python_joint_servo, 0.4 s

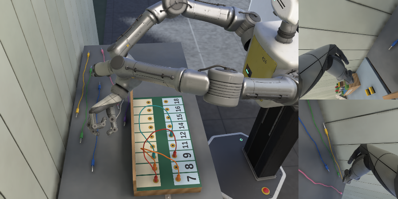R joints 108 31 -124 61 -110 63 -131, 815 -234 156, 5 -71 -71, 100 2 5, 11, tips 17 32 122, 18 71 124, 6 47 80, -11 43 71. L joints 109 42 -104 64 -117 76 -146, 813 256 281, 4 71 -71, -100 1 -4, 11, tips 16 -31 122, 18 -70 124, 7 -47 80, -11 -43 71. Torso joints 642. Base. Camera 744 873 1056, -11 -70 -71, -99 15 0
right.servo_j([1.878, 0.534, -2.160, 1.070, -1.922, 1.105, -2.291])
right.gripper.move(0.011)
right.move_thumb(0.017, 0.032, 0.122)
right.move_index(0.018, 0.071, 0.124)
right.move_middle(0.006, 0.047, 0.080)
right.move_ring(-0.011, 0.043, 0.071)
left.servo_j([1.903, 0.725, -1.820, 1.110, -2.039, 1.318, -2.550])
left.gripper.move(0.011)
left.move_thumb(0.016, -0.031, 0.122)
left.move_index(0.018, -0.070, 0.124)
left.move_middle(0.007, -0.047, 0.080)
left.move_ring(-0.011, -0.043, 0.071)
torso.move(0.642)
base.move(0.000, 0.000, 0.000)

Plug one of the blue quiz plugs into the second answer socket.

right.servo_j([1.884, 0.537, -2.162, 1.083, -1.924, 1.109, -2.284])
right.move_thumb(0.016, 0.032, 0.122)
right.move_index(0.018, 0.070, 0.124)
right.move_ring(-0.011, 0.044, 0.071)
left.servo_j([1.908, 0.732, -1.821, 1.125, -2.040, 1.322, -2.543])
left.move_thumb(0.017, -0.031, 0.123)
base.move(0.050, 0.001, -0.078)
